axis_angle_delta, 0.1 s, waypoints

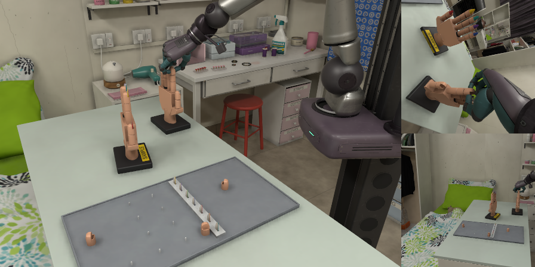R 565 -141 203, 26 -43 -86, 87 49 1, 4, tips 15 35 104, 18 62 107, 7 45 63, -10 43 56, -22 42 51. Base. Camera 503 921 528, -3 -89 -46, -100 3 0

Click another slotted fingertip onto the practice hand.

position: 0.0 0.1 -0.2; rotation: 0.02 0.75 0.66 1.2; gripper: 0.0; thumb: 0.6 2.6 -1.7; index: 0.6 -2.8 -1.9; middle: 0.0 0.0 0.0; ring: 0.0 -0.1 0.0; little: 0.0 0.0 0.0
base: 0.0 0.0 0.0
